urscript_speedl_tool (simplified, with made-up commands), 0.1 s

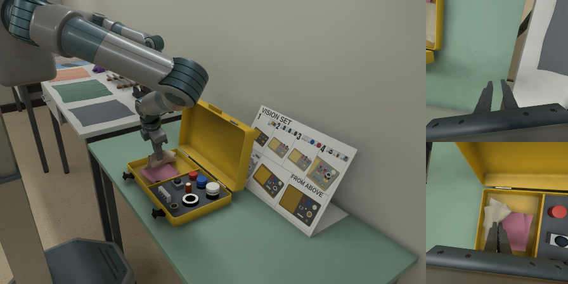R -208 670 1140, 3 95 32, 54 25 -80, 3. L -261 576 1521, 0 100 0, -81 0 59, 24. Base. Camera 743, 0 47 88, 100 -1 0

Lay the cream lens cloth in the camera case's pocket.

right: speedl(in_tool([0.002, 0.032, 0.006, 0.11, 0.00, -0.02]), a=5)
right: rq_move(255)
left: speedl(in_tool([0.000, 0.000, 0.000, 0.00, 0.00, 0.00]), a=5)
left: rq_move(207)
set_base([0.000, 0.000, 0.00])
